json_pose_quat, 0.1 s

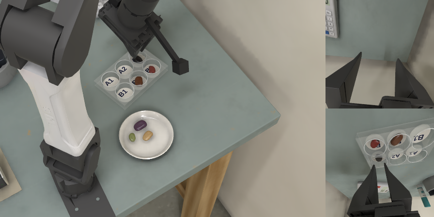R 275 -117 37, -14 33 -93, -93 -38 0, 20. L 306 293 157, -4 -4 -100, 3 100 -4, 75. Camera 46 -632 780, 25 44 -87, 88 -47 2
{"right": {"position": [0.275, -0.117, 0.037], "rotation": [0.101, -0.815, 0.549, 0.152], "gripper": 0.020}, "left": {"position": [0.306, 0.293, 0.157], "rotation": [0.021, -0.016, -0.999, 0.020], "gripper": 0.075}}

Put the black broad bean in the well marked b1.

{"right": {"rotation": [0.102, -0.817, 0.547, 0.152]}, "left": {"position": [0.306, 0.292, 0.157]}}
